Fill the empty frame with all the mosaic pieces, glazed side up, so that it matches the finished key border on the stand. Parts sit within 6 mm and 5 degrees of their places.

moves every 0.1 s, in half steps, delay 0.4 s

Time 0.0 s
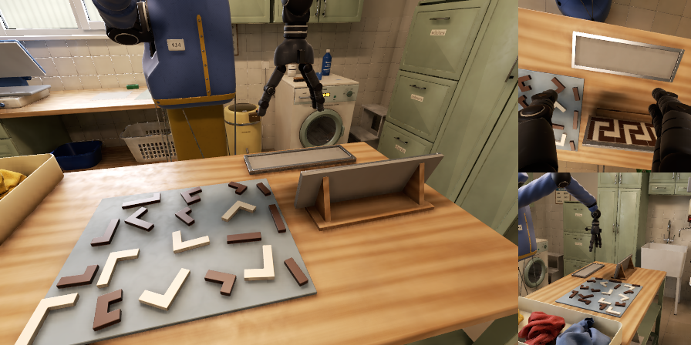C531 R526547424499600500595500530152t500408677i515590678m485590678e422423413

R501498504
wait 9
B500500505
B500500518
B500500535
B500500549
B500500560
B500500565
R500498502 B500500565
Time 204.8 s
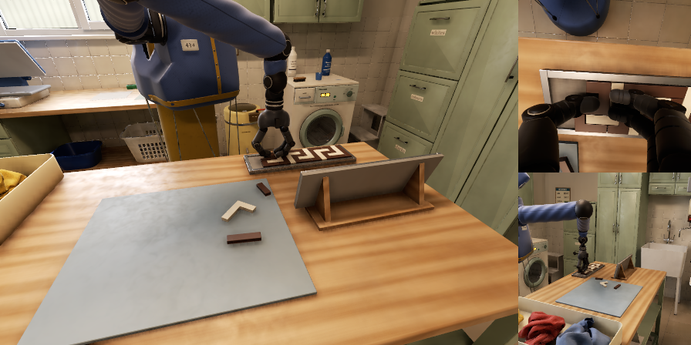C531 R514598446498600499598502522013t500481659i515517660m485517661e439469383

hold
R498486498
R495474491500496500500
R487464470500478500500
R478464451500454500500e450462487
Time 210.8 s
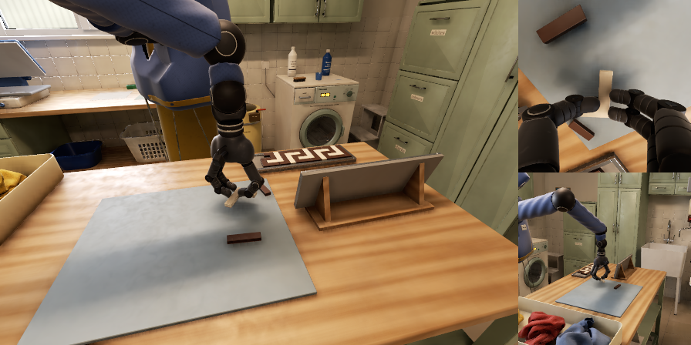C531 R486592381500600500406500534012t500482659i515516660m485516660e390455374

R529500627502470502500
R526506615502470502500
R523512600502470500500
R515516575502474500500
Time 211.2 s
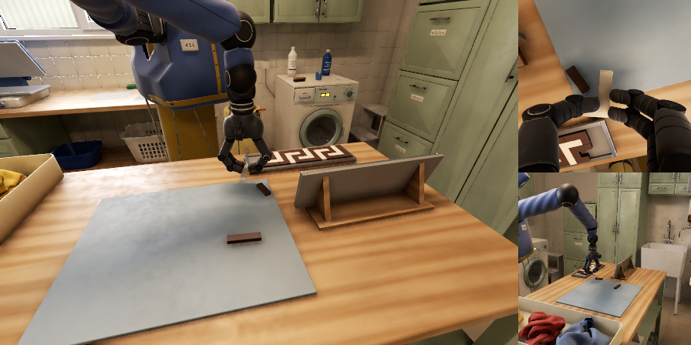C531 R492588406500600499401500511012t500482659i515516660m485516660e401450377

R510518553502482500500
R507516531500490500500e523510503
R502514516e512510500
R501508508e504512497
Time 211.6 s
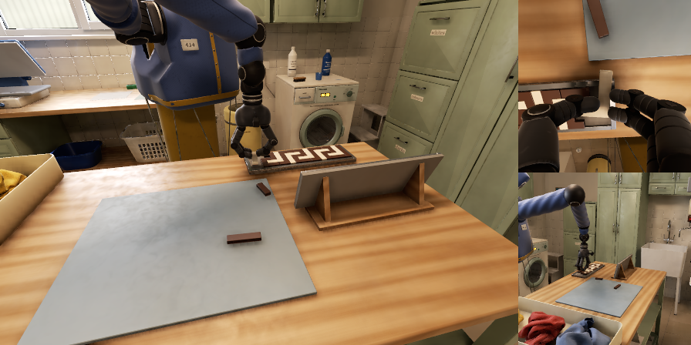C531 R497590430500600500401500488012t500482659i515516660m485516660e418450380

Re497508496
hold
hold
R502504502502500500500
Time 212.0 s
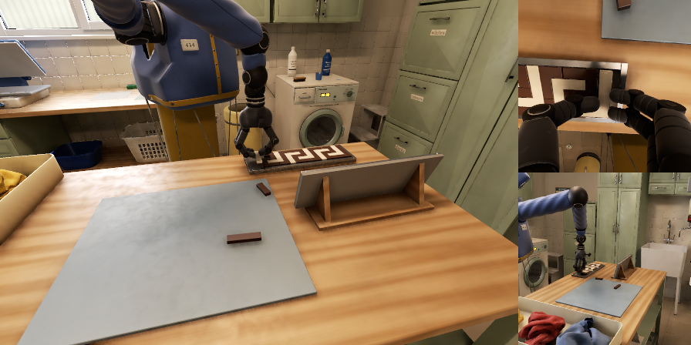C531 R499593438499600500402499479012t500482659i515516660m485516660e425452382

R503508504
R501510504
R500508502
R500504502
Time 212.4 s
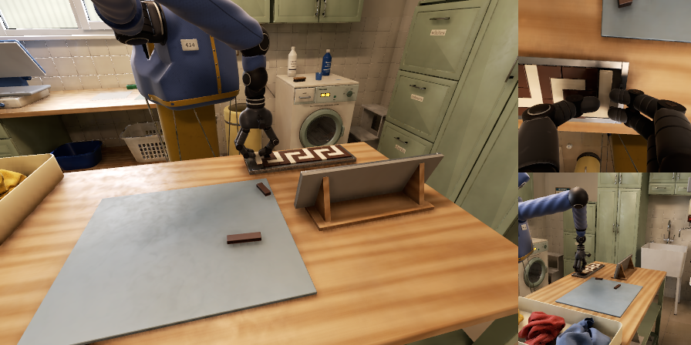C531 R499594438499600500402500479012t500482659i515516660m485516660e425452382

R500502502
hold
hold
hold
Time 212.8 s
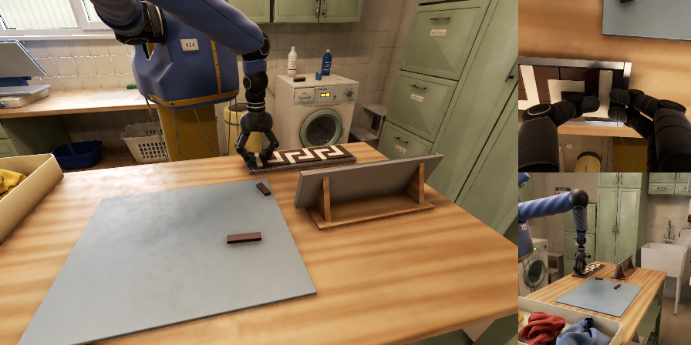C531 R499597438499600501402500479012t500482659i515516660m485516660e426455381

R503498504500500498500
R505500503500498498500
R503502504
R500502502
R498502502
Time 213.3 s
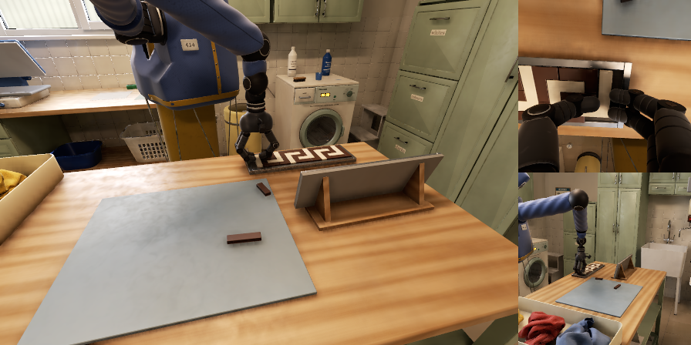C531 R499597438500600501402500479012t500482659i515516660m485516660e426455381

hold
hold
hold
Rt500503498i500498499m500498499
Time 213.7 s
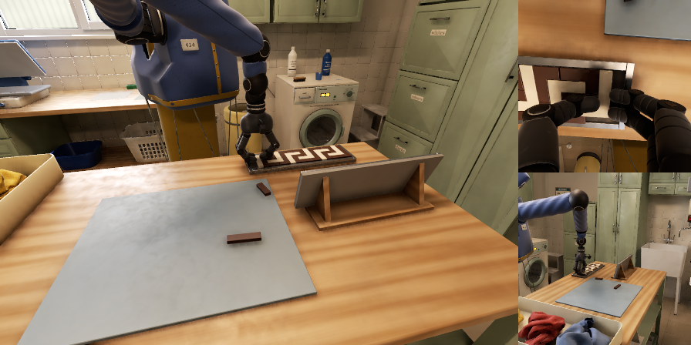C531 R500598438500600501402501478012t500482659i515516660m485516660e426456381

Rt500499500i500499500m500499500
Rt500498500i500502500m500502500
Rt500497500i500503500m500503500
Rt500497500i500504500m500505500
Rm500503500
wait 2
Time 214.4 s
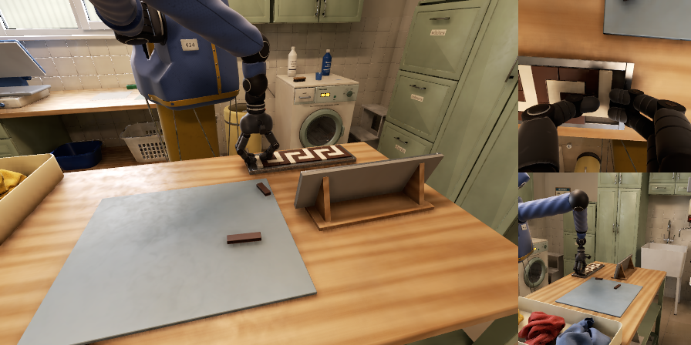C531 R499598438500600501402501478012t500481659i515516660m485516660e426456381

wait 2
R501484496
R500470486500504500500
R498462460500516500500e459474494
R496464432500532500500
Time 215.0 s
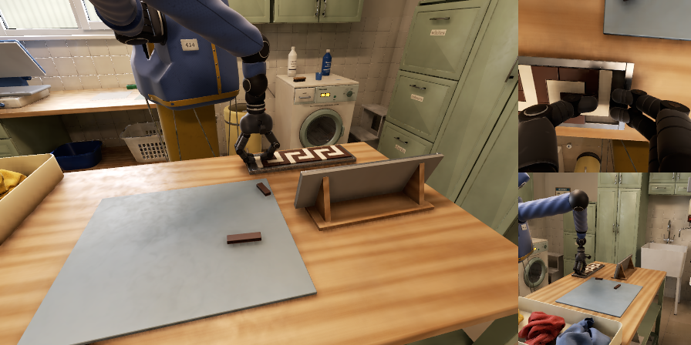C531 R499598438500600501402501478019t500478659i515520660m485520661e425456381

R494468404500548500500
R491476388500558500500
R492482380500562500500
R492488378498562502500e446508488
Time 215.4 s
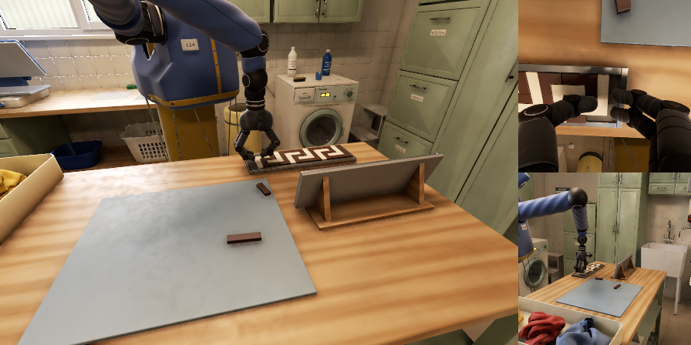C531 R499594434501600501401501483019t500478659i515520660m485520661e421452380

R494492378498564502500e456508490
R494492380498564500500e462514492
R492496378498562500500
R490500380498562500500
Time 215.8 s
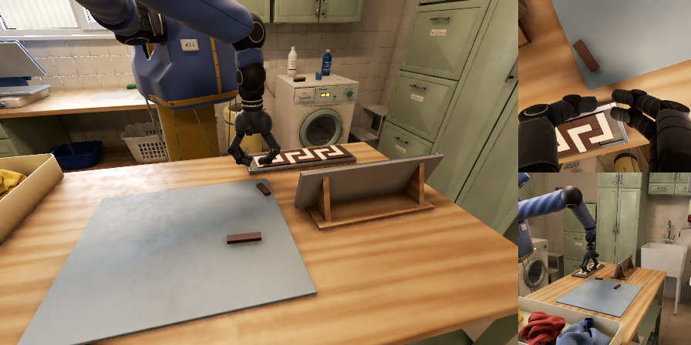C531 R498588410501600502403501523019t500478659i515520660m485520661e406452377

R492502378496564501500
R492506382496562503500
R494510396498562500500e507526495
R495512414496560501500e507526495
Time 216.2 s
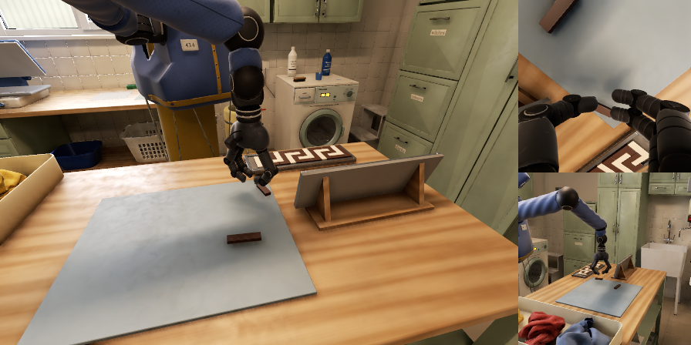C531 R496588383501600502424499565019t500478659i515520660m485520661e397455375

R495514438496548501500
R498516460496530501500
R499514478498514500500
R501510492
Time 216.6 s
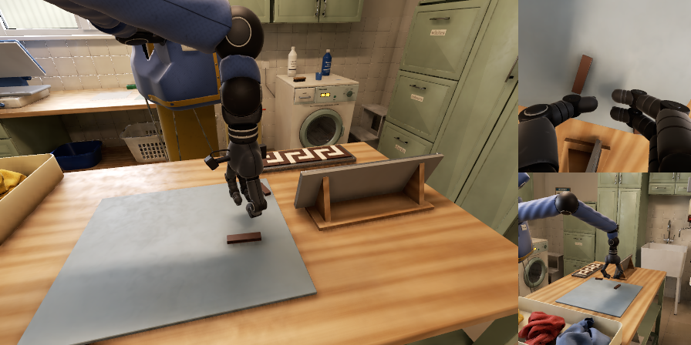C531 R494589358500600501462499592019t500478659i515520660m485520661e395460373

R502504500
R501500504498500500500
hold
hold
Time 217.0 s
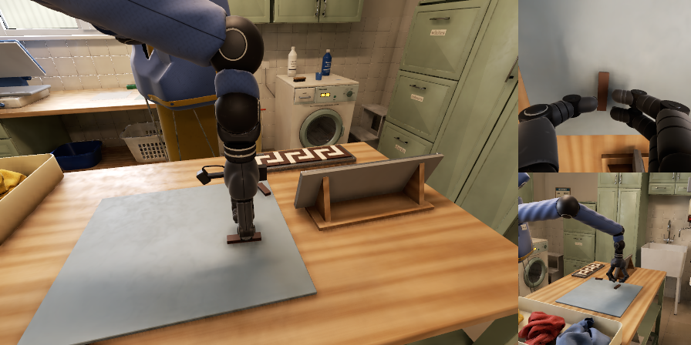C531 R494593347499600500486500599019t500478659i515520660m485520661e396465373

R500510502
R500524502
R498526502
R500520502
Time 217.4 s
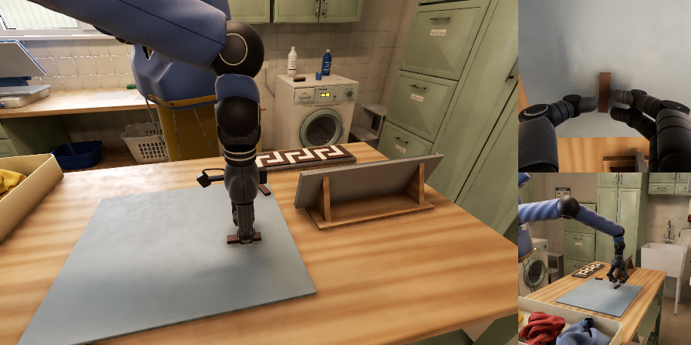C531 R494594347499600499487500599019t500478659i515520660m485520661e396465373

R501512504
R501504504
hold
R500498502t500506500i500496500m500495500
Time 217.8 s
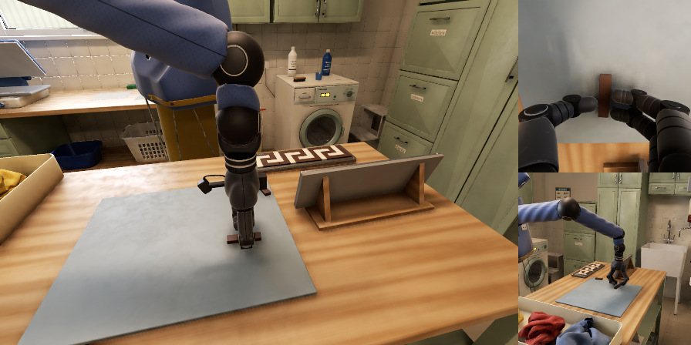C531 R493599346499600499487500599019t500478659i515520660m485520661e397468372

Ri500495500
Rt500506500i500495500m500494500
Rt500500499i500499499m500499499
Rt500502498i500498498m500497498
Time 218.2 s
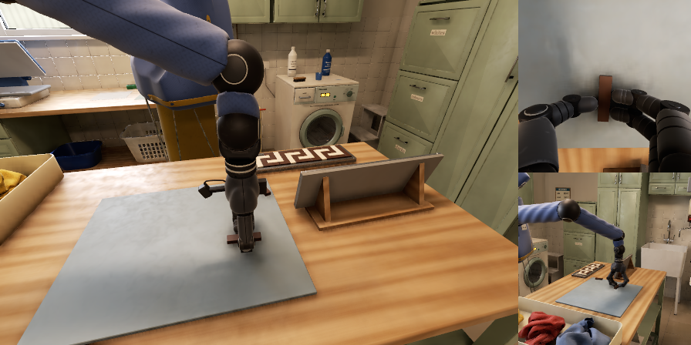C531 R493601347499600499487501599019t500478659i515520660m485520661e397469372

Rt500503497
hold
hold
R501492504
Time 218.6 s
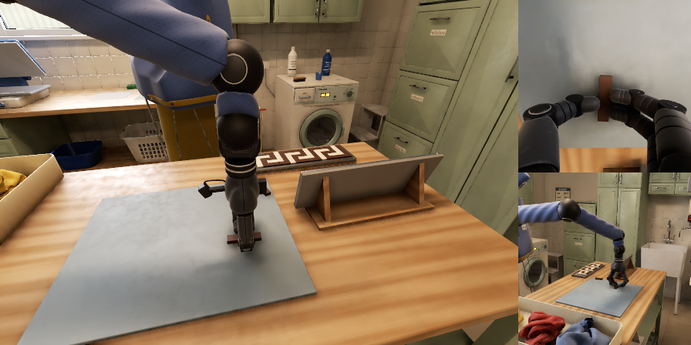C531 R493601347500600499487501599013t500482659i515517660m485517660e397469372

R501484506500498500500
R500474514500486500500
R500464526500472500500e499474504
R501460548500460500500t500504498i500497499m500496498e495468505
R503460570500450500500e497464507
R504466594500446500500
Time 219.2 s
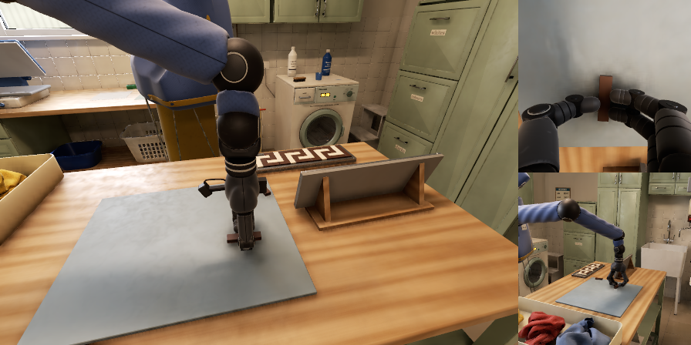C531 R494600347499600499486500599012t500482658i515517660m485517660e397469372

R503472611500444500500t500505498
R502480621500444502500i500496499
R502486621502446502500e515480506
R502492623502446502500e517480506
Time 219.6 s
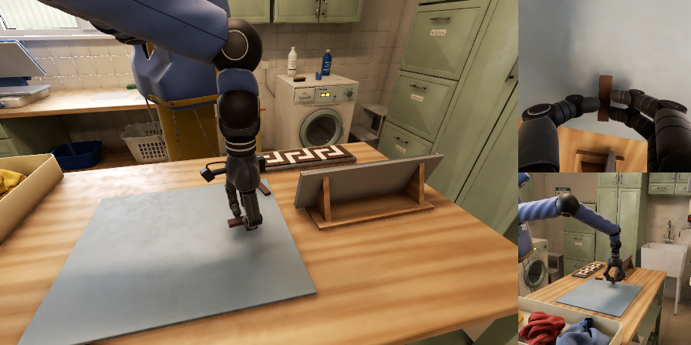C531 R494592356500600499459501591012t500482658i515517660m485516660e395461373

R502494623502444500500e523484507
R504496623502444500500e531488507
R502498623502444502500e542494508
R502504623502444502500e548496509
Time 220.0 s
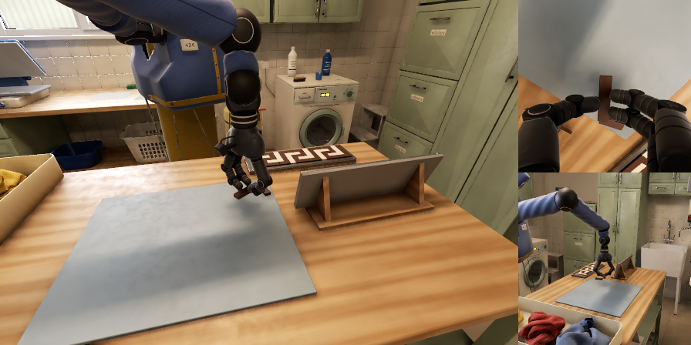C531 R494588381500600499426501567012t500482659i515516660m485516660e396455375

R504508621502446500500e552498510
R504512607502446500500
R503514589502448500500
R502516564502460500500
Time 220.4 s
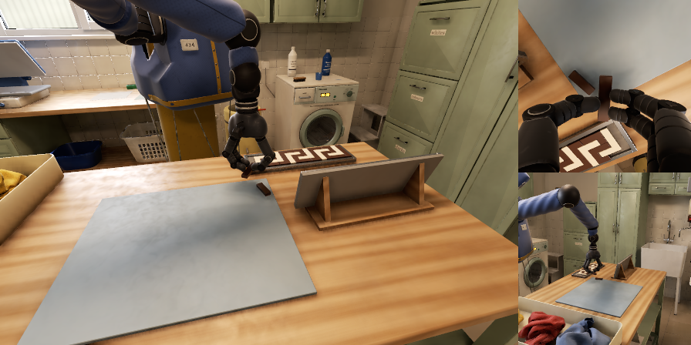C531 R494588407500600499405500531012t500482659i515516660m485516660e403451377

R501518544502474500500
R500516524502486500500
R500512512
hold
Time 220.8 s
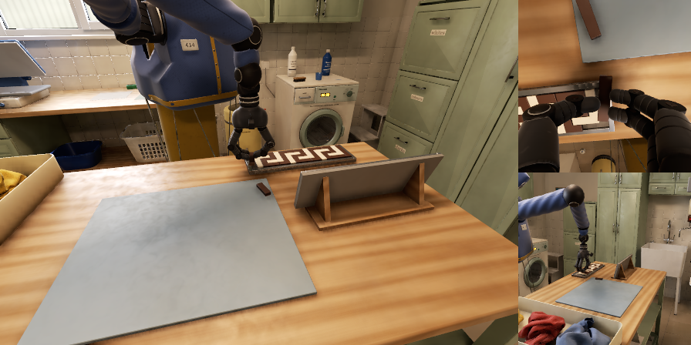C531 R495591429500600500400500491012t500482659i515516660m485516660e415450379

R501500504
hold
hold
R500500502
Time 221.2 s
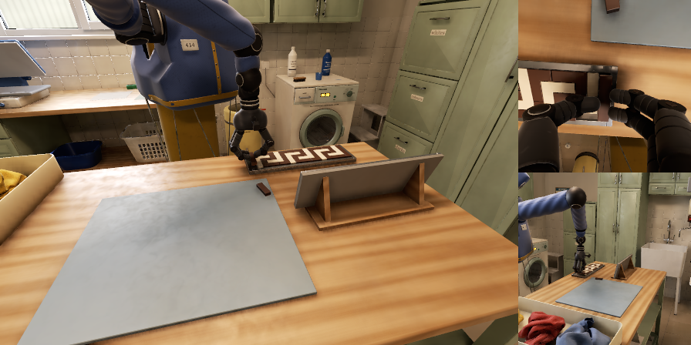C531 R495594435500600501402501478012t500482659i515516660m485516660e419453380

R500504502498500502500
R500508502
R503508504
R504506501
R504502499
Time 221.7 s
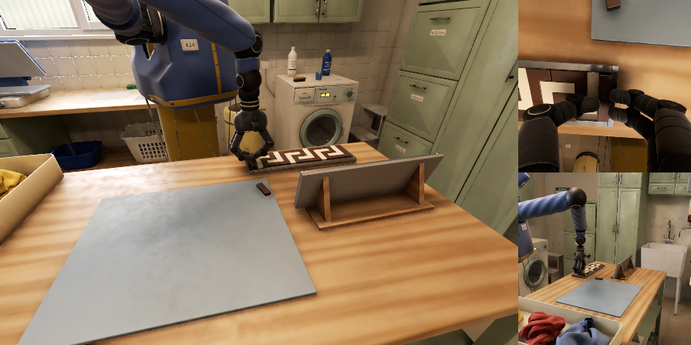C531 R495595435500600501402501478012t500482659i515516660m485516660e419453379

R502502502
R500504502e502504500
hold
hold
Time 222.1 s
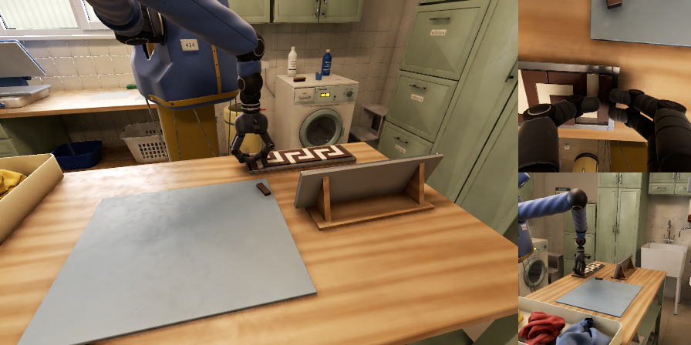C531 R495597435499600501402500478012t500482659i515516660m485516660e421455380

hold
Rt500504498i500497499m500497499
Rt500501499i500499499m500499499
Rt500499500i500501500m500501500
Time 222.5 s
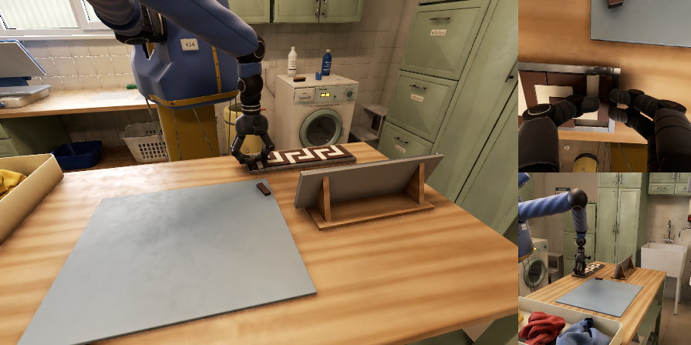C531 R495598435499600500402500478012t500482659i515516660m485516660e422455380

Rt500497500i500502500m500502500
Rt500496500i500504500m500504500
Rt500497500
Ri500502500m500502500
hold
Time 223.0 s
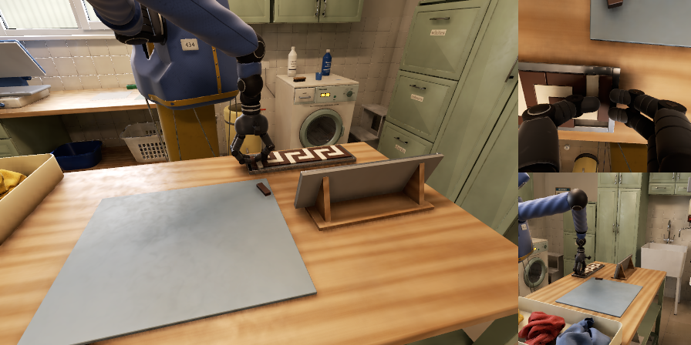C531 R495598435499600500402500478013t500482659i515517660m485517660e422455380

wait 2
R502486500
R503472493
R507458477500496500500
R512456456500492500500
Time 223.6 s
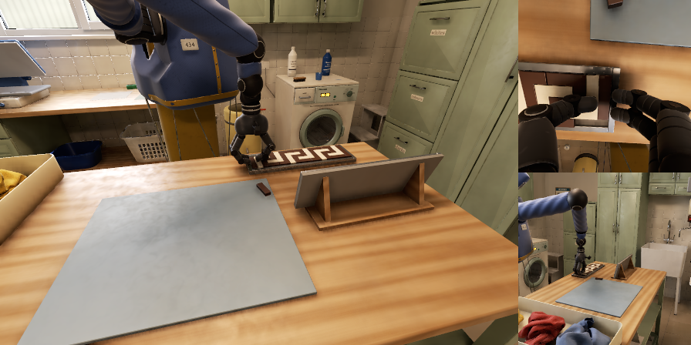C531 R495598435499600500402500478019t500478659i515520660m485520660e422455380

R516462429500486500500e464472499
R521474410500484500500
R524486401500484500500
R522498402498482500500
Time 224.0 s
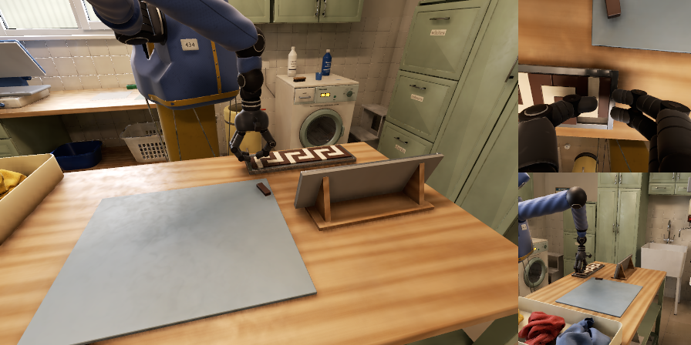C531 R496593432500600500403500477019t500478659i515520660m485520660e419451380

R519508414498482500500e493504497
R518514431498484498500
R513518454498488498500
R508520471498492500500
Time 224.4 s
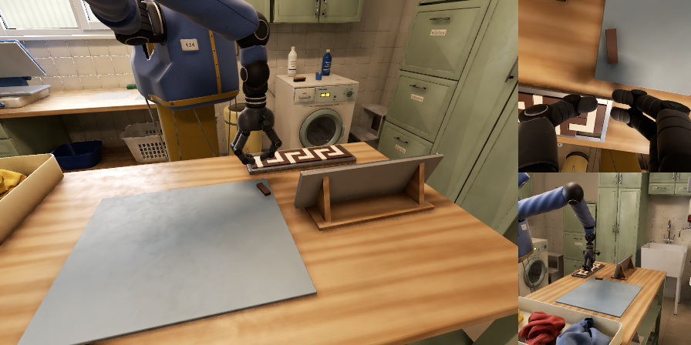C531 R500588414499600501406500466019t500478659i515520660m485520660e412447379

R504516487498496500500
R502512498
hold
hold
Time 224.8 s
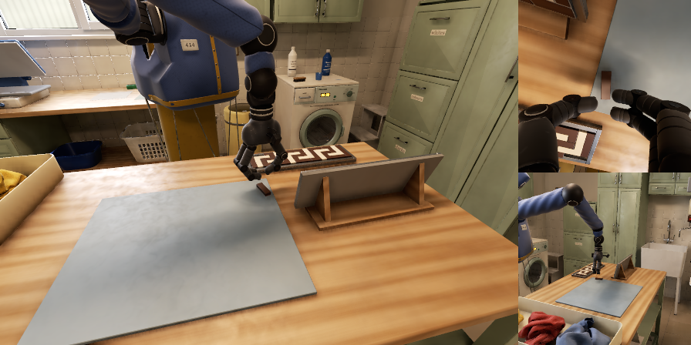C531 R504591398500600501410500456019t500478659i515520660m485520660e412449379

hold
R500498502
R500500502
R500512502
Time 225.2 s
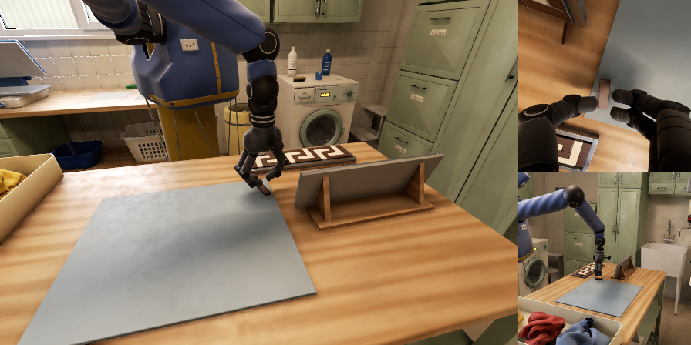C531 R504594396499600500411500454019t500478659i515520660m485520660e413451379

R501524504
R501526504
R500520502
R500512502
R499506504
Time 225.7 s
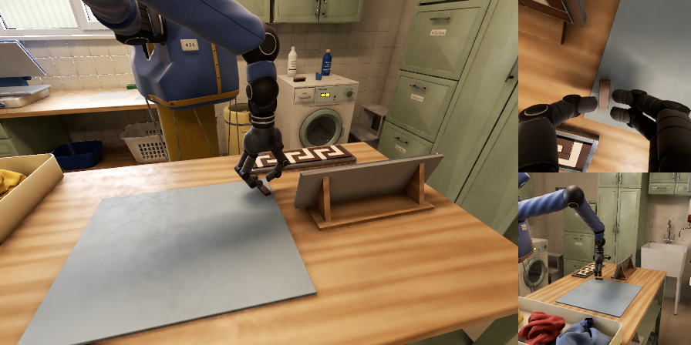C531 R504595396500600500411500454019t500478659i515520660m485520660e413452378

R501502504
hold
hold
R500496502t500505500i500496500m500496500
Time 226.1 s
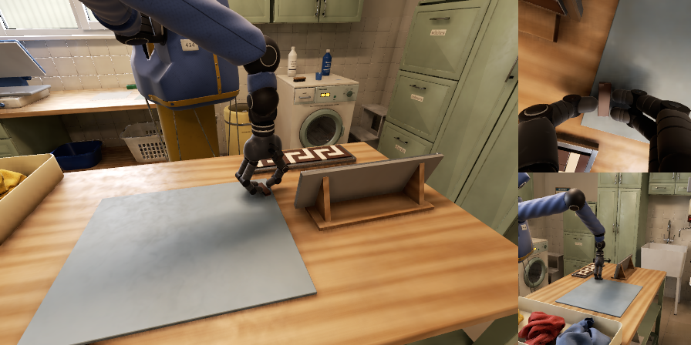C531 R504600396499600500411500454019t500478659i515520660m485520660e414455378

Rt500506500i500495500m500495500
Ri500495500m500495500
Rt500500499i500499500m500499500
Rt500501498i500498498m500498498
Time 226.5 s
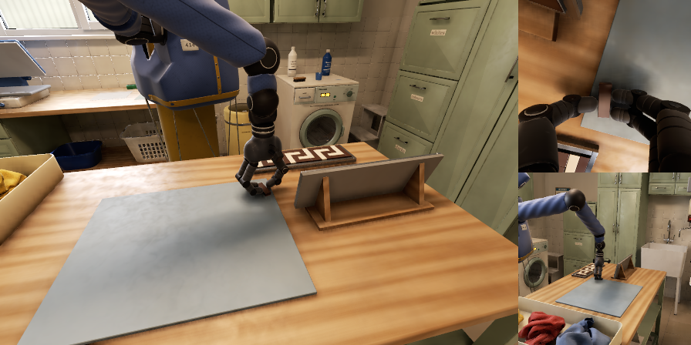C531 R504601396499600500411500454019t500478659i515520660m485520660e415456378

Rt500503497
hold
Rt500503499i500498499m500498499
hold
Rt500503499m500498500
Rt500504498i500497499m500497499
hold
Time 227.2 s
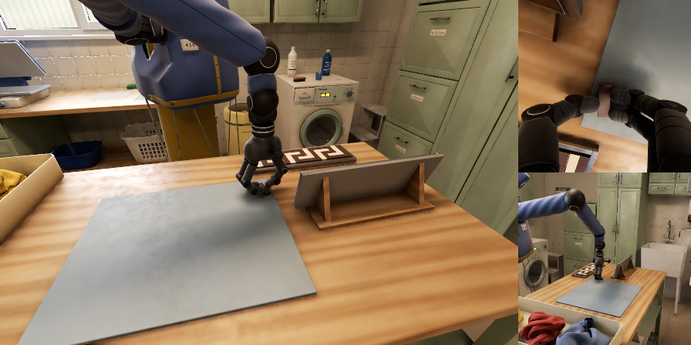C531 R504601396500600500411500454012t500482658i515517659m485517660e414455378

R499492504
R499484504500496500500
R500472510500482500500e499476506
R497462523500464500500
R497454547498448500500
R493454572500436500500
R489462599500430500500
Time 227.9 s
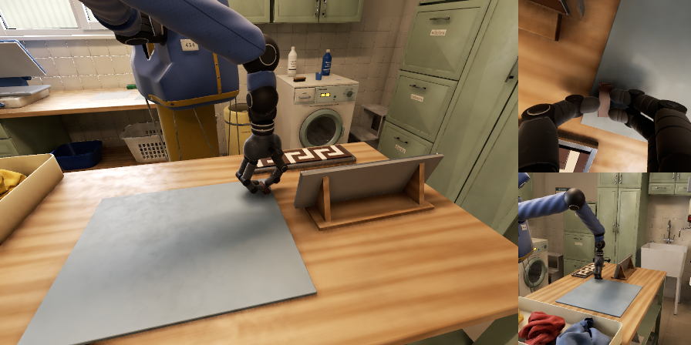C531 R504599396500600501413500452012t500482658i515517660m485517660e414455378

R486474619500430500500e529464520
R487488629500432500500e546472523
R485498630502430502500e554484522
R487508613502430502500e551494519
